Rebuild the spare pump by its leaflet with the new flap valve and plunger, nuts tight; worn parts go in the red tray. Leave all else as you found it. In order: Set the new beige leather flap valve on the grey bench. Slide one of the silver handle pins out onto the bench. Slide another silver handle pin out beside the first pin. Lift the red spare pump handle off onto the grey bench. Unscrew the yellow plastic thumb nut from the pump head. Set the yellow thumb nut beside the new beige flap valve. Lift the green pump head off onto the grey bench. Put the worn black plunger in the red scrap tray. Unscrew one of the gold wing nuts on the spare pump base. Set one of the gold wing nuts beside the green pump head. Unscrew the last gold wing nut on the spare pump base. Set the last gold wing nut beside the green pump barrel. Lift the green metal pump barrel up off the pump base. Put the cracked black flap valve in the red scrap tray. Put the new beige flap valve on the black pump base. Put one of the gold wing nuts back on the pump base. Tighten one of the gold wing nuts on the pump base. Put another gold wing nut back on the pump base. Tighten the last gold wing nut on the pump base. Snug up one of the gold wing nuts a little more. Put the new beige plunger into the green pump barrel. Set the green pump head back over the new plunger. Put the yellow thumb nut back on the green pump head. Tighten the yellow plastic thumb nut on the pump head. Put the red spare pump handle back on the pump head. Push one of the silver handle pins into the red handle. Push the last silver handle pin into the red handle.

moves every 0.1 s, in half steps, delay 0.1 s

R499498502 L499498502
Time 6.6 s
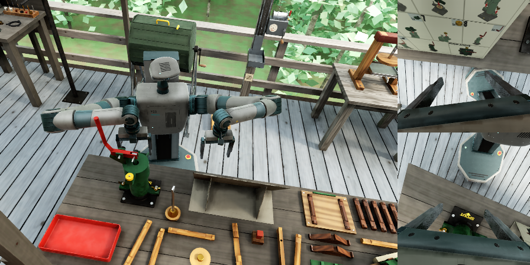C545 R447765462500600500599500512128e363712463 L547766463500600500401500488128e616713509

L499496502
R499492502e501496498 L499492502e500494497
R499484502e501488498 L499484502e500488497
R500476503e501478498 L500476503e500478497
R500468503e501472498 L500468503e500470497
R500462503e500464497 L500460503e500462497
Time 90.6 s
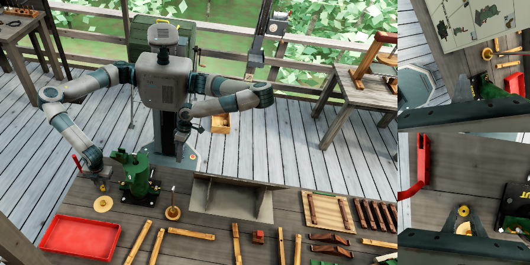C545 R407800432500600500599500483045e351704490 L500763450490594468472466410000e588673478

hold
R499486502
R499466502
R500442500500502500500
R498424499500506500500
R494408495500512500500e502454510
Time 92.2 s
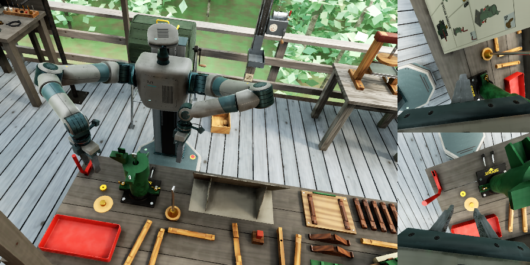C545 R406744426500600500580500440062e357675497 L500763450490594468472466410000e588673478

R561384500502566501500
R578394504500572500500e583436493
R591408508500578500500e589438495
R598424509500578500500e593444496
R600440510500574500500
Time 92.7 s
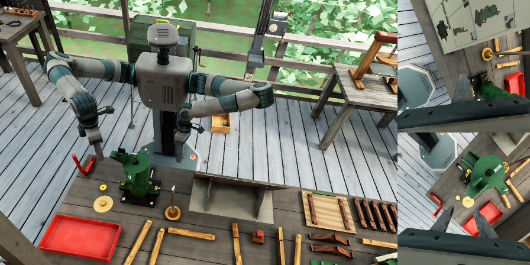C545 R420719426500600500540500409062e372661497 L500762450490594468472466410000e588673478

R591456508500566500500
R580466506498556499500
R560484504498544499500
R543500505498532499500
R524516505500520500500
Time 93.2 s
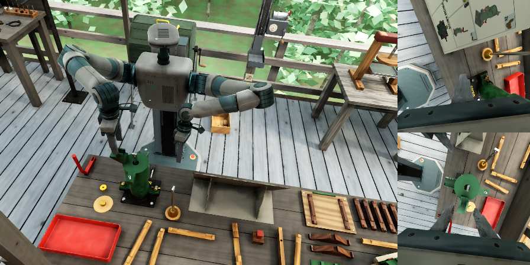C545 R439710427500600500493500400062e389653496 L501763450490594468472466410000e588673478

R510526504
R503524503
R499514502
hold
hold
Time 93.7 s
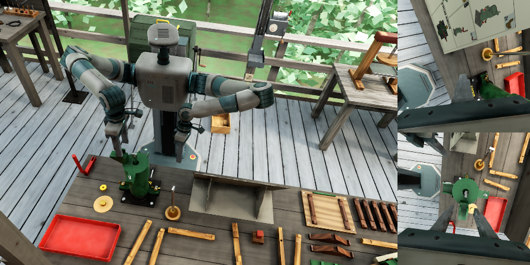C545 R442714427500600500484500401062e391653495 L501763450490594468472466410000e588673478

R497516503
R497538503
R497560503
R499568502e489520488
R499566502
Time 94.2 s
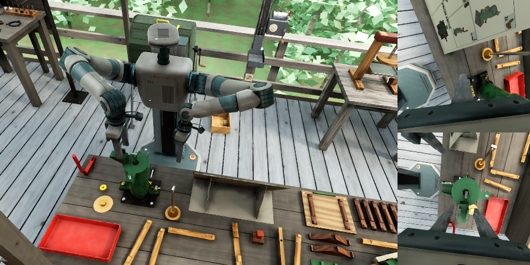C545 R442720427500600500484500401062e389655494 L501763450490594468472466410000e588673478

R500556503
R499544504
R497532503
R497518503
hold
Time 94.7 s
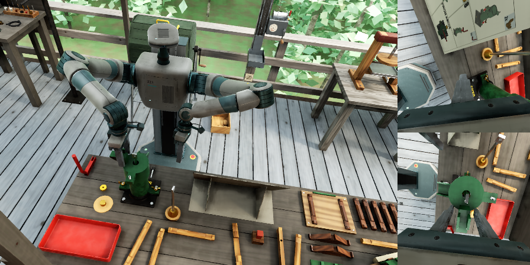C545 R442732427500600500484500401062e387658492 L501763450490594468472466410000e588673478

hold
R499498504498500499460
R499498502498500499460
R499498502500500500460
R499498502500500500490
